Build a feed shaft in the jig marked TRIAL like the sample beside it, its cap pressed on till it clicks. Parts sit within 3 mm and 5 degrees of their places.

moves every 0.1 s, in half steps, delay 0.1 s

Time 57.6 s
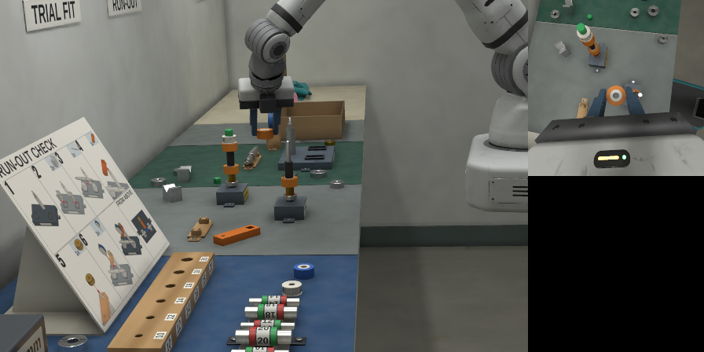C513 R500575691495587550600501508034e573465671

R542508504500510497500
R516516502
R503512500
hold
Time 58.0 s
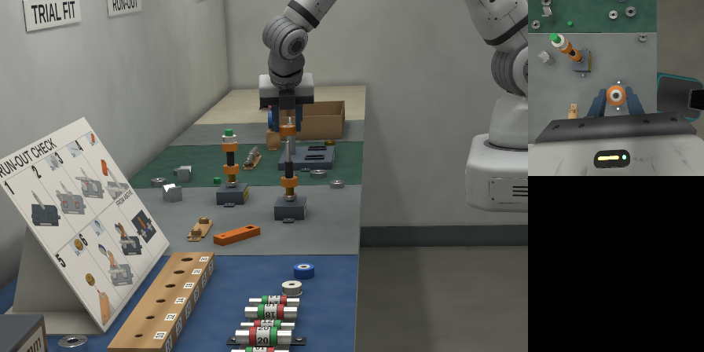C513 R510575691500587550600500499034e578462671

R500500500
hold
hold
hold
R502508501
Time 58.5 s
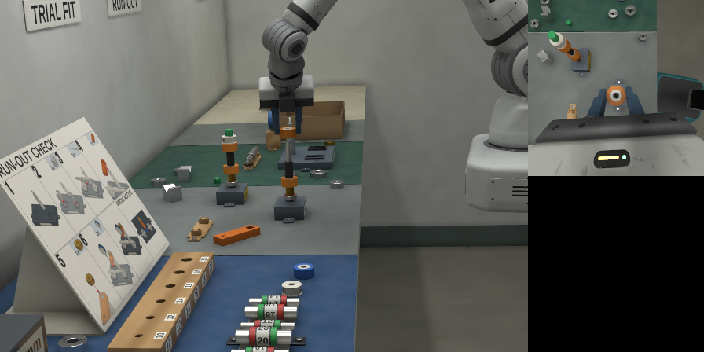C513 R510576691501587550600500499034e577462671

R502518501
R499528502
R497532500
R500542500
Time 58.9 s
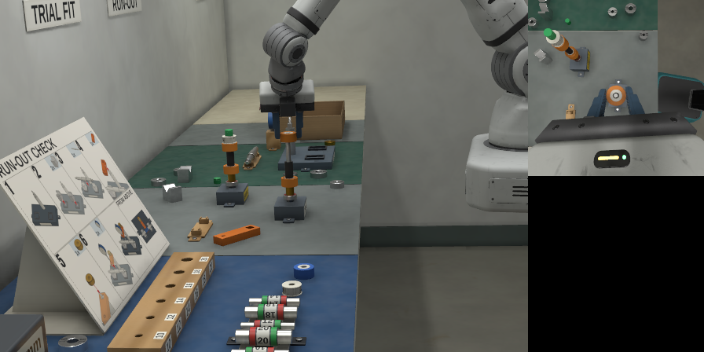C513 R510579691501587550600500499034e576463671

R501550498
R500542500
R500528500
R500512500
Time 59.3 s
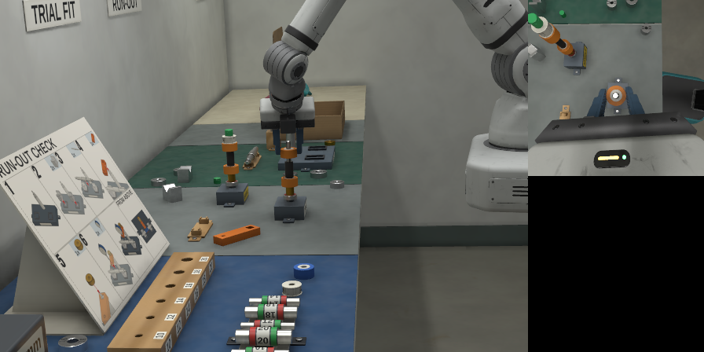C513 R510588691501586550600500499034e570467670

hold
R500500500
hold
hold
R500500500500500500522
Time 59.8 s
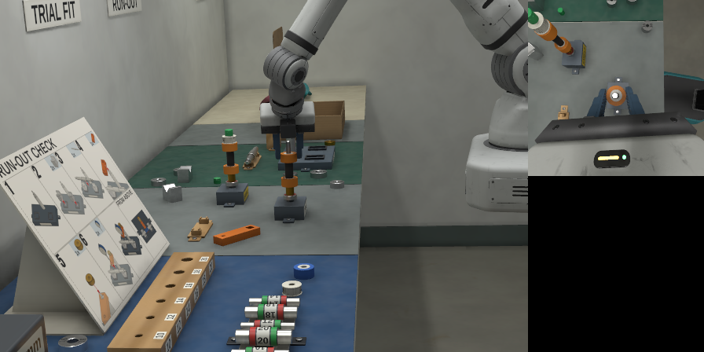C513 R510590691501587550600500499034e569468670

hold
hold
hold
hold
hold
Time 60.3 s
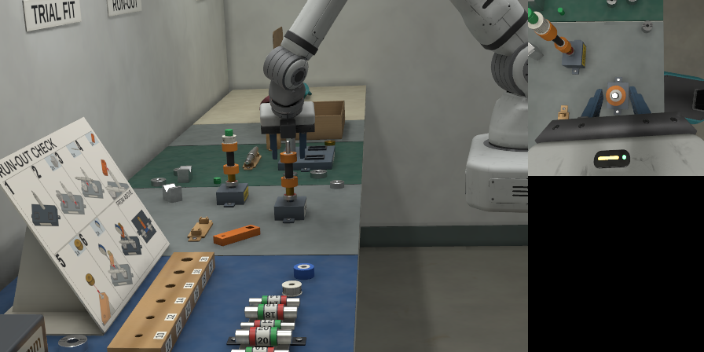C513 R510590691501587550600500499052e569468670

R501494488
R501486466
R499480437
R498482409500498500500
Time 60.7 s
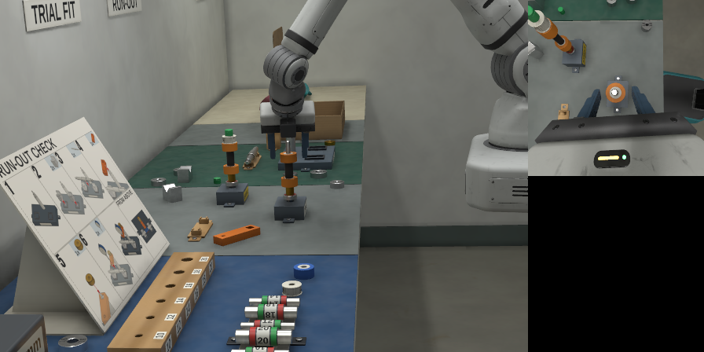C513 R510589689501587550600500499056e570468669

R498488392500496500500
R499498384500494500500
R499506384500494500500
R499512384498492499500
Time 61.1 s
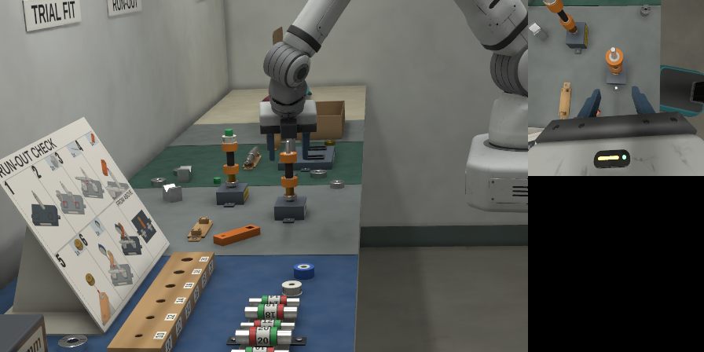C513 R510586669499586550600500501056e571468659

R499518384497492500500
R497520386497494500500
R497522386500494500500
R496520385500494500500
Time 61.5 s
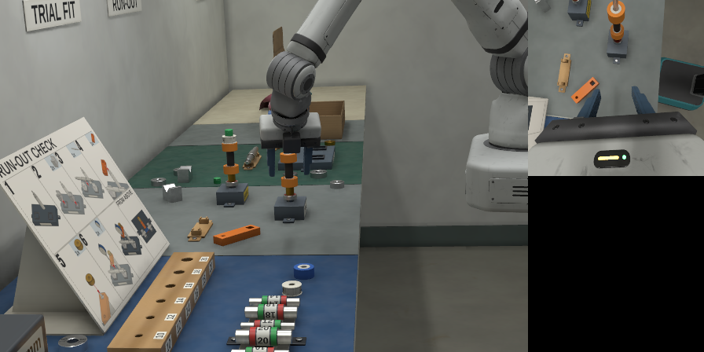C513 R509589646497587550600500506056e570473647

R499522384500492500500
R497520386
R499522387498494499500
R497522386497494500500
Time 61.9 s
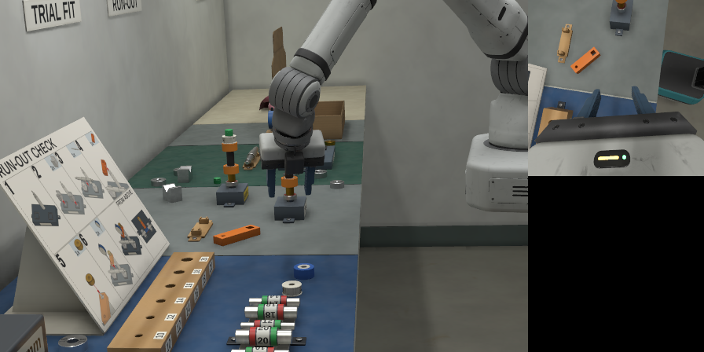C513 R509593623495586550599500510056e569482634

R499522387499492502500
R497520386500492500500
R499522387500492500500
R498526389500494500500
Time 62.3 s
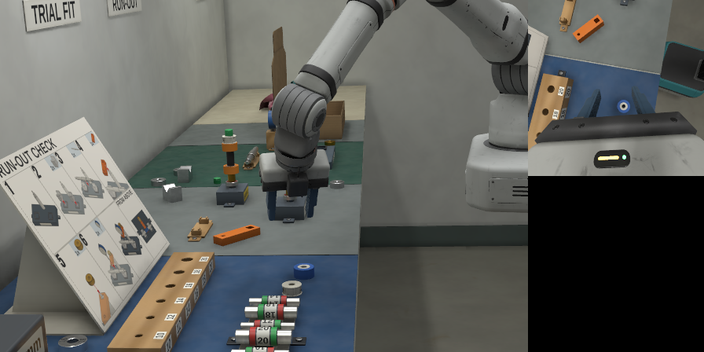C513 R508597601492586550599500515056e569493622

R498528399499494502500
R498530416
R499530442498496499500
R499528467
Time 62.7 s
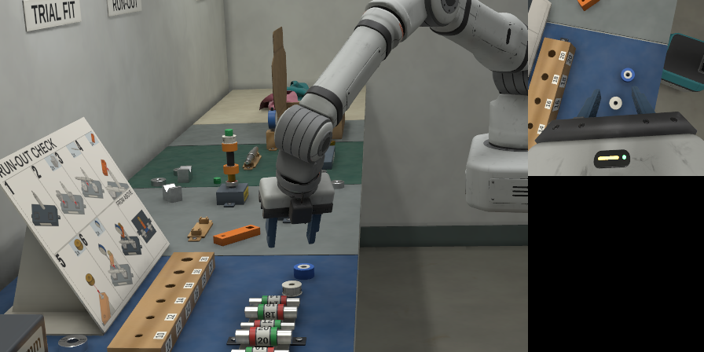C513 R507603580490586549598500519056e569508611

R500522487
R500510497499500502500
hold
hold
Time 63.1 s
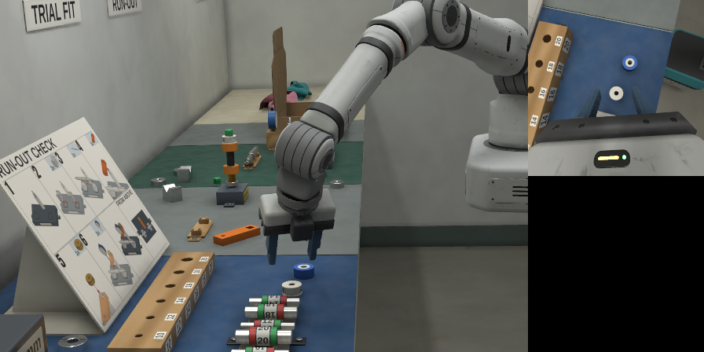C513 R507607576490587549598500520056e568514608

hold
hold
R498518503500500500493
R495538506
R495554506
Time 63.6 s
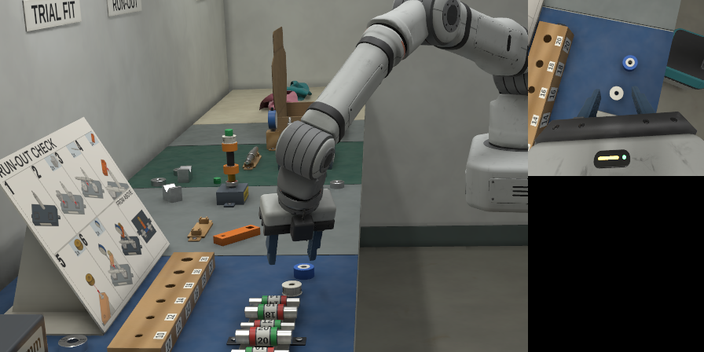C513 R507608576490587549598500520056e568514608

R498552503
R500542503
R500530500
hold
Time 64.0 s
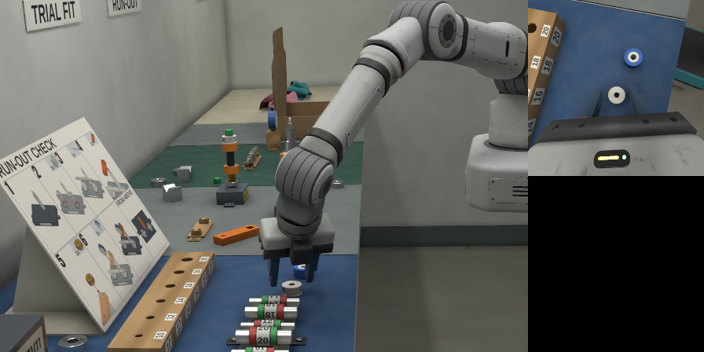C513 R506618577490587549598500520049e567520607

R500504500
hold
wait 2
R500500500500500500460
R500500500500500500460
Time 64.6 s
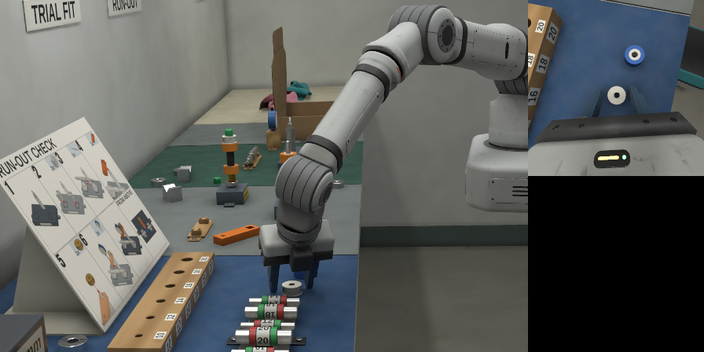C513 R506620577490587549598500520049e566521607

R500500500500500500460
R500500500500500500460
R500500500500500500463
hold
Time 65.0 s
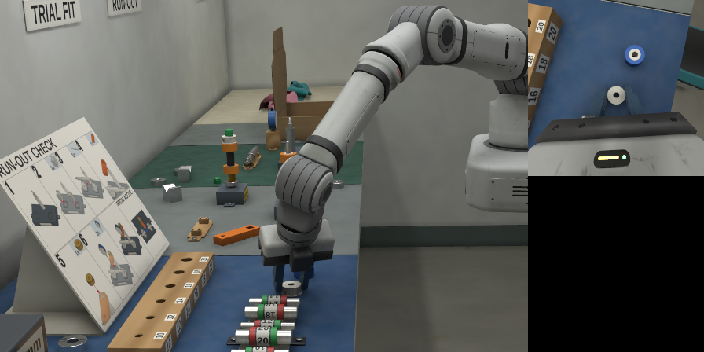C513 R506620577490587549598500520031e566522607

R500496503
R502478511
R501458528
R501446558500502500500
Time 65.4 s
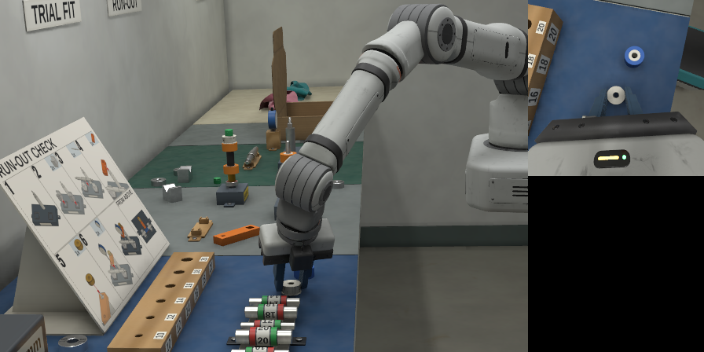C513 R506619578490587549598500520031e566520607

R503446587500506500500
R501450606500508500500
R502452611
R503456614501506498500
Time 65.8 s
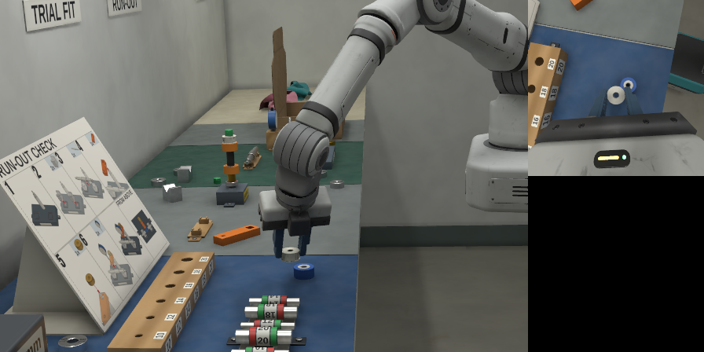C513 R507609593491587549599501517031e567503616

R504458612501508498500
R503460614503508500500
R503460614502506501500
R504458615500506500500
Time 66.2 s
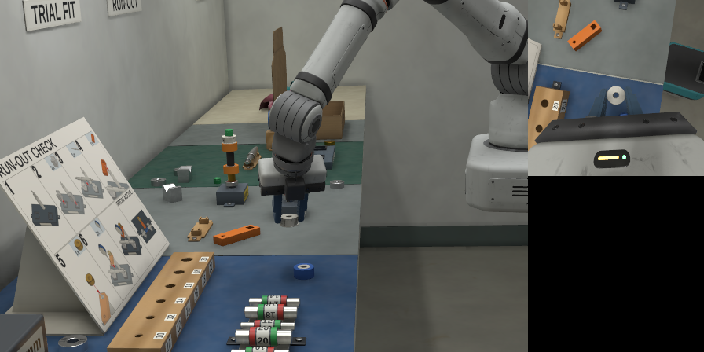C513 R508600615494587549599500513031e567488629

R504458615500508500500
R503458614501508498500
R504458612503506500500
R504458612500506500500
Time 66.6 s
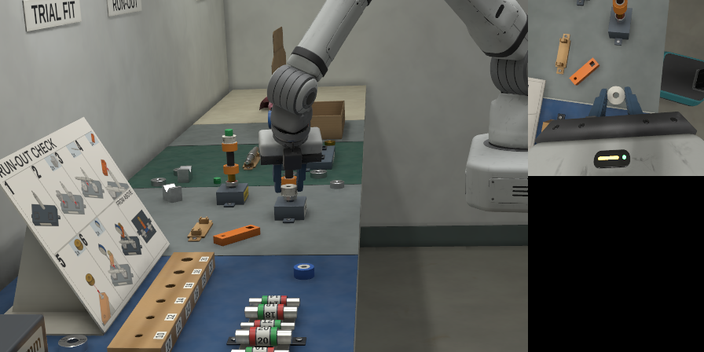C513 R508592638496587549600500508031e569477642

R504460615500506500500
R503458614500506500500
R503460614503508500500
R505460614503508500500
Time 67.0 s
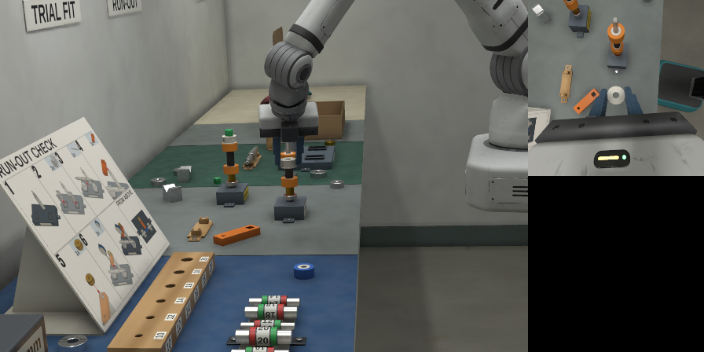C513 R509584661498587549600500504031e573468656

R504462612503506500500
R502468601500504500500
R502476584500504500500
R501492558
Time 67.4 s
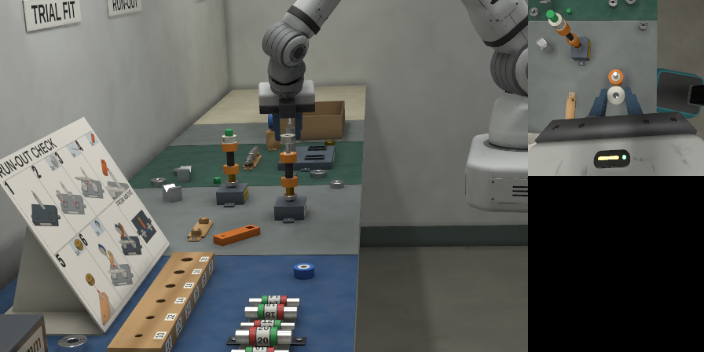C513 R510577683500587550600500499031e577463667

R502502534
R502506514
hold
hold
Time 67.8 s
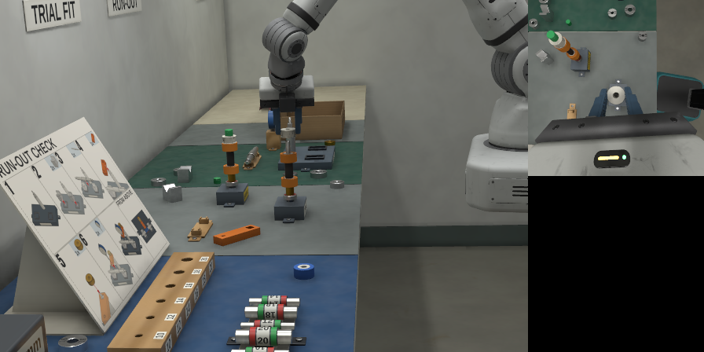C513 R511576691501587550600500498031e577462671

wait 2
R498508499
R497520500
R497530500
R499534502
